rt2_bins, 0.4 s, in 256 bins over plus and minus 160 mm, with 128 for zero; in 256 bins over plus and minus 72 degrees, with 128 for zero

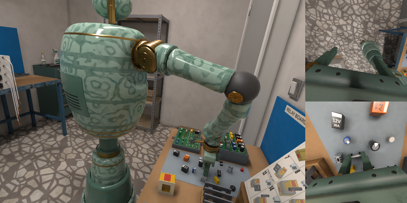R 209 -465 20, 0 0 -100, 94 35 0, 31. L 365 436 439, 0 -1 -100, 0 -100 1, 110. Base. Camera -448 -634 554, 74 59 -32, 64 -77 7

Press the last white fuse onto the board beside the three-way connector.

0 145 146 162 128 128 128 255 128 128 128 128 128 128 0 128 128 128
